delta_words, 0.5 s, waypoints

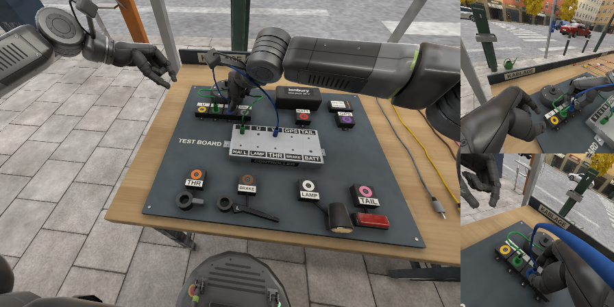R -4 357 428, -22 97 -4, -14 0 99, 4, tips 15 33 124, 16 61 126, 7 43 74, -10 40 66, -21 39 60. L -175 288 449, 62 74 -25, -38 0 -93, 7, tips 15 -31 124, 15 -62 125, 6 -43 74, -10 -40 66, -22 -39 59. Base. Camera 418, -2 82 57, 100 2 0

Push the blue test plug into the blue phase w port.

R down 2 near 2 tipaway 1 close 4t502516495i503482494m500500497r500500497l500500498 L near 1 tipaway 0 open 1t500500500i500500500m500500500r500500500l501500499 B500500500
